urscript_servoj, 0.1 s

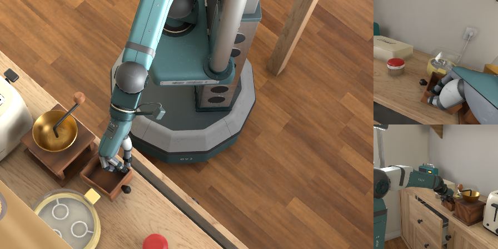R joints -69 1 106 23 37, 228 535 904, -24 40 -89, 76 65 9, 0, tips 15 37 124, 22 49 125, 4 53 124. Torso joints 322. Camera 202 972 2379, -9 -34 -93, -100 6 7
servoj([-1.2094, 0.0238, 1.8567, 0.4019, 0.6457])
rq_move(255)
set_thumb([0.015, 0.037, 0.124])
set_index([0.022, 0.049, 0.125])
set_middle([0.004, 0.053, 0.124])
set_torso([0.322])

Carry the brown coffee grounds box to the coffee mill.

servoj([-1.1992, 0.0493, 1.8031, 0.4795, 0.6357])
set_thumb([0.017, 0.054, 0.118])
set_index([0.020, 0.044, 0.122])
set_middle([0.004, 0.049, 0.123])
